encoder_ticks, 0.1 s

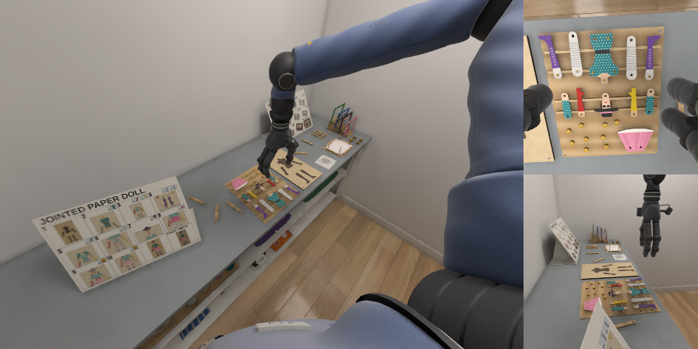R joints 123 40 -122 121 -69 16 54, 655 -209 249, -1 0 -100, -40 92 0, 101, tips 0 -64 177, 15 59 178, -15 59 178. Torso joints 713. Base. Camera 137 -26 729, 70 -16 -69, -22 -97 0
3443,2499,664,3423,1258,2233,2659,101,0,-64,177,15,59,178,-15,59,178,713,0,0,2048

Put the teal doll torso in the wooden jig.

3407,2506,634,3420,1287,2180,2592,99,0,-62,177,15,59,178,-15,59,178,713,0,0,2048
